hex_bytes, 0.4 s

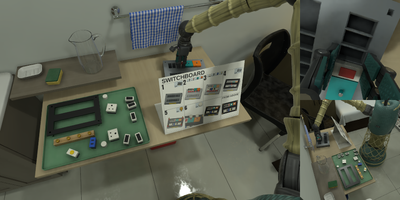R 193 738 795, 1 100 0, -6 0 100, 46. Base. Camera 800, 0 82 57, 100 0 0

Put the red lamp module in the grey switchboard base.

8018027B87FD80881A7DB800800800
